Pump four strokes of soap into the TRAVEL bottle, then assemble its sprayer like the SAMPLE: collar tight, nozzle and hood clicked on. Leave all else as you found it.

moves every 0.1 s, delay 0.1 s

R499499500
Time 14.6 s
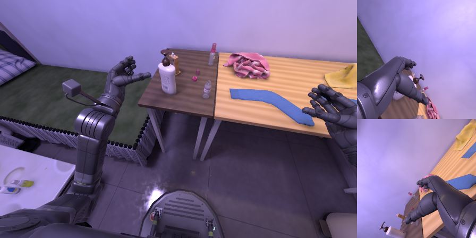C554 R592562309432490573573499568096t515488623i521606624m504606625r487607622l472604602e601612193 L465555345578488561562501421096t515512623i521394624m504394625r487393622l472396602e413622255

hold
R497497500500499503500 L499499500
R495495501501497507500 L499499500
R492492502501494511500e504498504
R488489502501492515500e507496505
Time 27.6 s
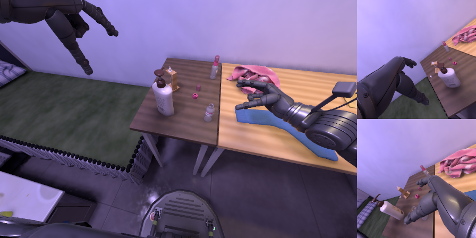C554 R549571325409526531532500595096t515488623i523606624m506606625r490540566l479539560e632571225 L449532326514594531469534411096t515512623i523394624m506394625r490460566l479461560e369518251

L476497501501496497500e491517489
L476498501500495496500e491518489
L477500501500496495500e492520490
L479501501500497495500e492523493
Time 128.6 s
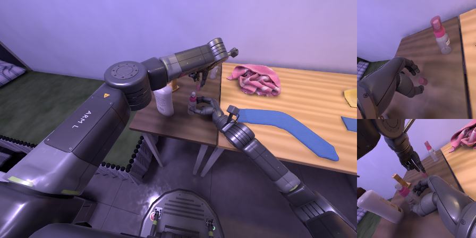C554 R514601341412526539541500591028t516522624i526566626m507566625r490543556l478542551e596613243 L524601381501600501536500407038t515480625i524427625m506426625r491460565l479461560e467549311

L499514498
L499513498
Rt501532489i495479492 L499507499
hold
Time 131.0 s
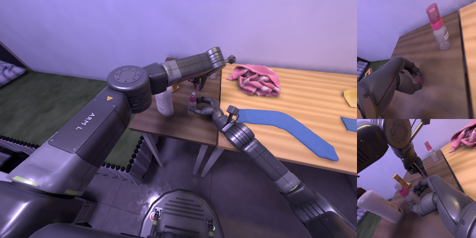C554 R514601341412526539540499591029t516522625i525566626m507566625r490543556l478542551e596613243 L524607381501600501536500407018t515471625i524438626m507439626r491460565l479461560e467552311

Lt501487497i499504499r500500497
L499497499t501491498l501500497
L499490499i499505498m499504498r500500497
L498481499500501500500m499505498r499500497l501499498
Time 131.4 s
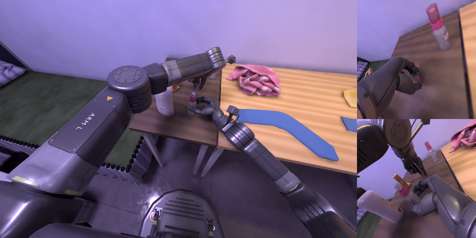C554 R514601341412526539540499591029t516522625i525566626m507566625r490543556l478542551e596613243 L524605381501600501536500407015t515468624i524438626m506437625r491460562l479461557e467551311

L497475493502506500500l500500498
L496473487505511499500t501492498r500500497l500500498
L494477483506514498500l500500498
Rt499532489i497480493m499488496 L494483481506516498500t501490497i500506498r500499497l500499498e461488505
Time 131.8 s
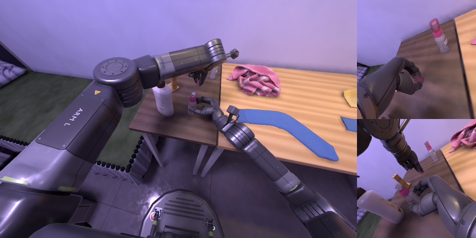C554 R514601341412526539540499591029t516522625i525566626m507566625r490543556l478542551e596613243 L523596377502600505525505403015t515468624i523438625m506438625r490460559l479460554e455545314

L494486479506517499500t501489497m500505498l500499498e464490503
L494487479506517499500l500499498e466493501
L494486479505517499500i499506499r500499499e467493499
L493485478504518499500l500499499e468494498
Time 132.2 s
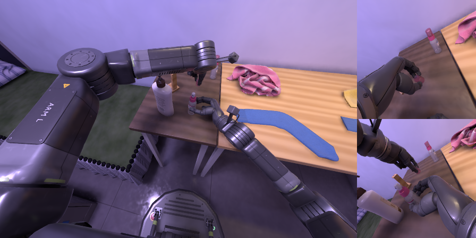C554 R514601341412526539540499591029t515522624i526566626m506566625r490543556l478542551e596613243 L521590369506599514500514401015t515468624i524438625m506438625r490459557l478459552e440541315

L493484477503519500500e468493496
L492483476502518501500r499498499e471491495
L492480475500518502500e474489494
L492480474497518503500e475489493
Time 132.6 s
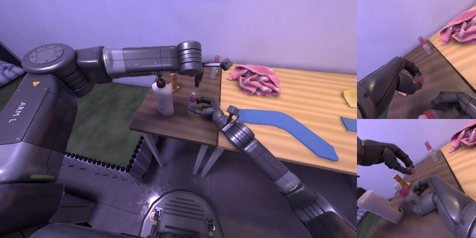C554 R514601341412526539540499591029t515522624i526566626m506566625r490543556l478542551e597613244 L518583359509598516473518405015t515468624i524438626m506438625r490457556l478458551e427537313

L491477474495517504500
L490478473494516505500
L491478473493516506500
L492482474493515506500
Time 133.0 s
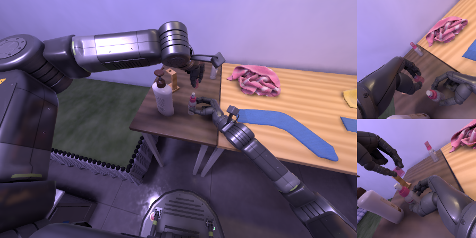C554 R514601341412526539540499591029t515522624i526566626m506566625r490543556l478542551e597613244 L513573346505600506446508416015t515468624i524439626m506438625r490457556l478458551e419532310

L494495482495511504500
L496508490497506502500
L498509497
L500503499
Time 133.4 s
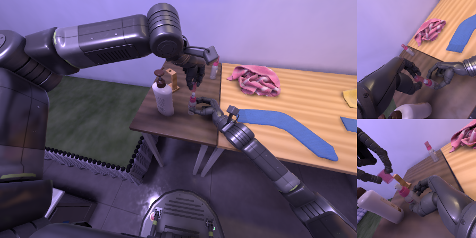C554 R514601341412526539540499591029t515522624i526566626m506566626r490543556l478542551e597613244 L511574341501600501437501422015t515468624i524439626m506438625r490457556l478458551e417533309

hold
hold
hold
hold
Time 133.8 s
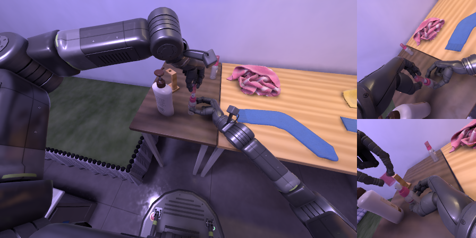C554 R514601341412526539540499591029t515522624i526566626m506566626r490543556l478542551e597613244 L512574341501600500437501422015t515468624i524439626m506438625r490457556l478458551e417533309

hold
L500500499
hold
hold
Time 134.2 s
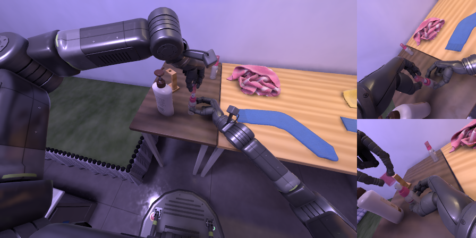C554 R514601341412526539540499591029t515522624i526566626m506566626r490543556l478542551e597613244 L512574341501600500437501422015t515468624i524439626m506438625r490457556l478458551e417533309

hold
L501500500t503489497i498507498
L502502499
L501506499
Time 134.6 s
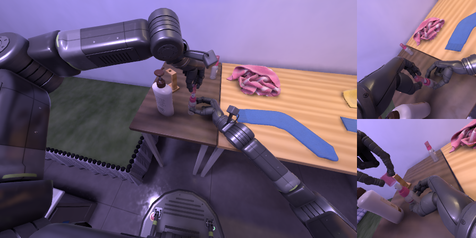C554 R514601341412526539540499591029t515522624i526566626m506566626r490543556l478542551e597613244 L512575341501600500437501422015t515468624i524438626m506438625r490457556l478458551e418533310

L500508499
L500508499e500500500
L500509499e500500500
L500508499e501503501
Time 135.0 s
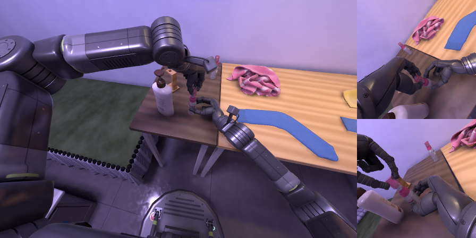C554 R514601341412526539540500591029t515522624i526566626m506566626r490543556l478542551e597613244 L512578340501600500437501422015t516469624i523438626m506438625r490457556l478458551e418534310

L500506500t501489497m500504499
L499505500
Rt501532489 L499505500
hold
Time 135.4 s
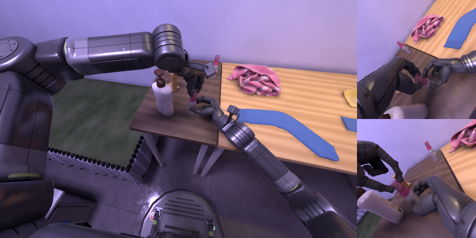C554 R514601341412526539541500591029t515522624i526566626m506566626r490543556l478542551e597613244 L512581340501600501437501422015t515469624i523438626m506438625r490457556l478458551e418535310

hold
L500500499500500501500t501492498i499505498m500503499
Lt500497499i500502499m500501499
L500499499t500501500i500499500m500499500
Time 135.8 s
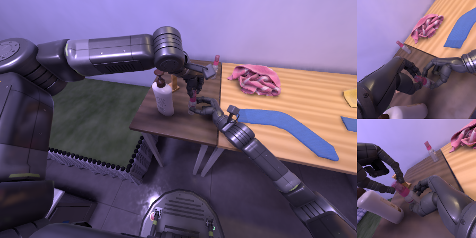C554 R514601341412526539541499591029t516522624i526566626m506566626r490543556l478542551e597613244 L512582340501600501437501422016t515469624i523438625m506438625r490457556l478458551e418535310

L499497499t500501500i500498500
L499493499t500501500i500498500m500498500
L500488499t500502500i500498500m500497500
L501485501t500505500i500494500m500494500r500501501l500501501
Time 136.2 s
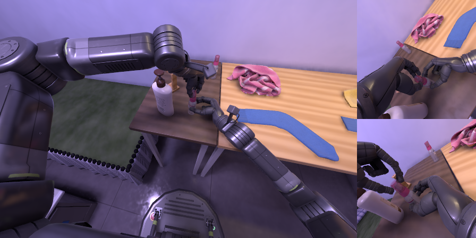C554 R514601341412526539541499591029t516522624i526566626m506566626r490543556l478542551e597613244 L512579340500600500437501422020t515471624i524436625m506436625r490457556l478458551e418534310

L502486503499500499500t500505500r500501502l500500503
L504491505496500499500m500496500r500502506l501502505
L506496509495500499500r500501504l501501503
L507498510495500499500r501503504l501502504
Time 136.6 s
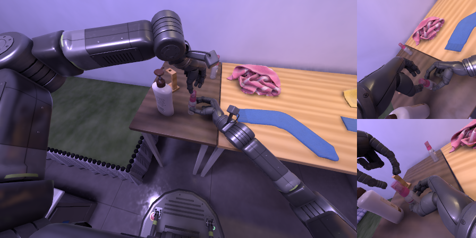C554 R514601341412526539541499591029t516522624i526566626m506566626r490543556l478542551e597613244 L514575343502600496437498422030t515476624i524430625m506430625r490459561l478460556e420533311

L506499509495500499500r500502504
L504504506r500501503l501501503
L502510503498500500500r500500502
L500513501r500499501
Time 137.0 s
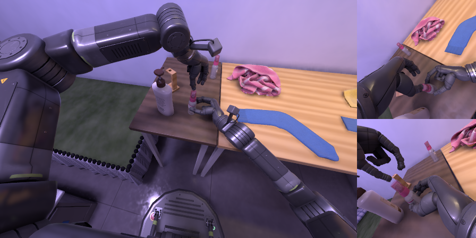C554 R514601341412526539541499591029t516522624i526566626m506566626r490543556l478542551e596613244 L516577346502599490437494422031t514476624i524430625m506430625r490461564l479461559e423535312

L500513499r500499501l500500501
L500517498r500499501
Ri495479492m500488495 L500520499e497506500
L499521499t502500501r500500501
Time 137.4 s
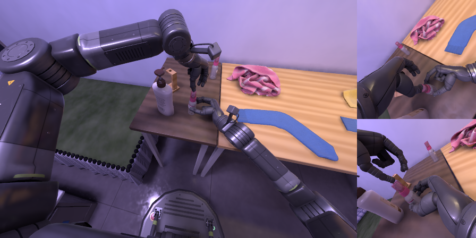C554 R515601342412526539541499591029t516522624i525566626m506566626r490543556l478542551e597613245 L517578347503599490437494422032t513477624i524430625m506430625r490460565l479461560e424536313

Lt503499501
hold
Lt504499501
L499519500
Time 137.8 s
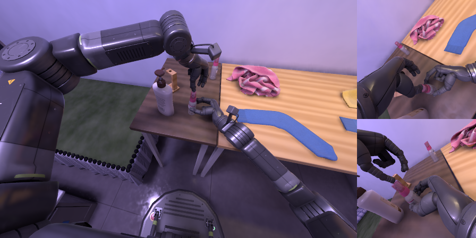C554 R515601342412526539541499591029t516523624i523566626m507566625r490543556l478542551e597613245 L517579347502599489437493422031t513477624i524430625m506430625r490460566l479461560e424535313

L499512500
L499504499
L498496498502500499500t504499502
L498490497503500498500
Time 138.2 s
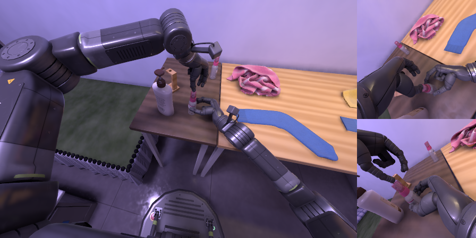C554 R514601341412526539540499591029t516522624i523566626m507566625r490543556l478542551e597613244 L516578346501599489437492423030t515476624i524430625m506430625r490460566l479461560e424535312

L496489493505500499500t502500501
L493494489506500500500t498500499
L492498489506500500500
L493500490505500501500
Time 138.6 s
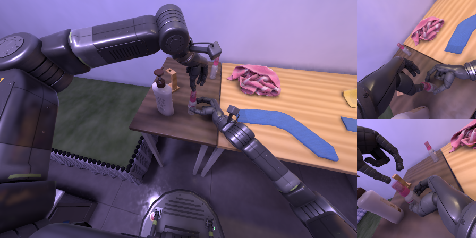C554 R514601341412526539541499591029t516522624i523566626m507566625r490543556l478542551e596613244 L514575343502600496437498422030t517475625i524430625m506430625r490460566l479461560e420533310

Rt499532489i498480493m499489496 L495503492503500501500
L497507495502500500500
L498511497501500500500
L499512499
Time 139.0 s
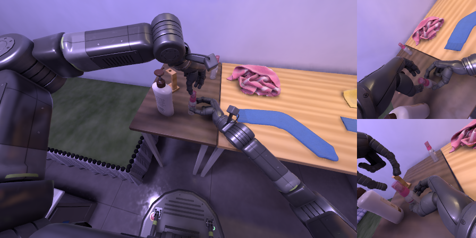C554 R514601341412526539540499591029t515522624i525566626m506566625r490543556l478542551e597613244 L512578341501600501437501422031t515476624i524430625m506430625r490460566l479461560e418534310

L500511500e502503501
L500510500e500500500
L500505499e500501500
hold
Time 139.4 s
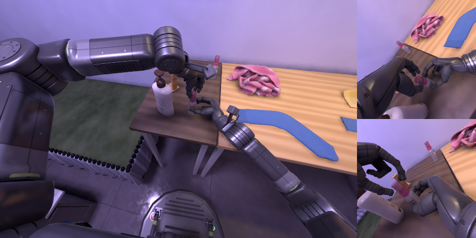C554 R514601341412526539540500591029t515522624i525566626m506566625r490543556l478542551e597613244 L512583341501600500437501422031t515476624i524430625m506430625r490460566l479461560e418535310

hold
hold
Lt500495500i500505500m500505500
hold
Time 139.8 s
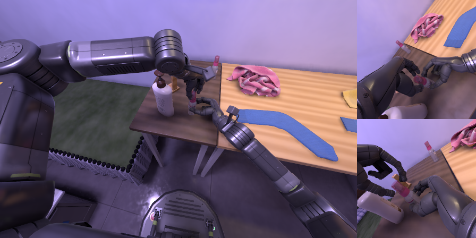C554 R514601341412526539540500591029t515522624i525566626m506566625r490543556l478542551e597613244 L512583341501600500437501422029t515475624i524431626m506431625r490460566l479461560e418536310

Lt500495500i500506500m500505500
Lt499495500i500506500m500505500
Lt499500500i500506500m500505500
Li500506500m500505500
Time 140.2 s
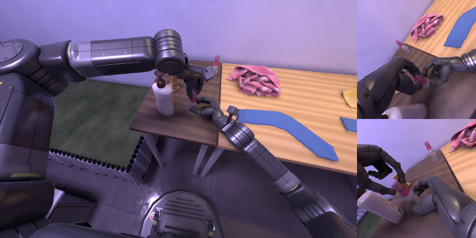C554 R515601341412526539541500591029t515522624i525566626m506566625r490543556l478542551e597613244 L512583341501600500437501422018t515471625i524438626m506437625r490460566l479461560e418536310

Lt500496499i500501499m500501499
Lt501490498i499502499m500501499r500500498l500499498
Lt501487497i499502499m500502499r500500497l501500497
Li499504499m500503499r500500497l501500497
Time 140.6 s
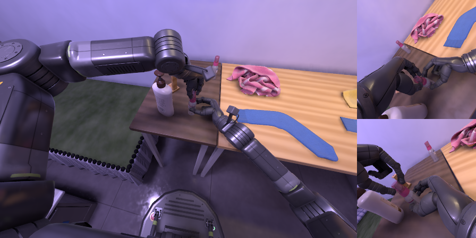C554 R514601341412526539541500591029t515522624i525566626m506566625r490543556l478542551e596613244 L512583341501600500437501422016t515470625i524439626m506438625r490460564l479461558e418536310

Lt501491497i499505498m500504498r500500497l501499497
L500497500t501491498r500500497l501500497
L500496500r500500497l500500498
Lr500500497l500500498
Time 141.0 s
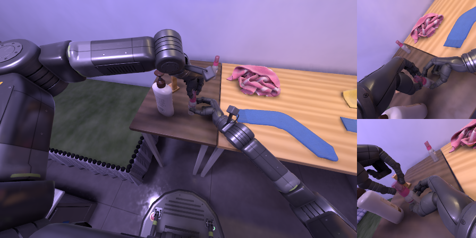C554 R514601341412526539541500591029t515522624i525566626m506566625r490543556l478542551e597613244 L512583341501600500437501422016t515470624i523439625m506438625r490460561l479461555e418536310

hold
Lr500499497l500499498
hold
Rt499517496i498490497m500494498 Lt500495499i500502500m500502500r500500499
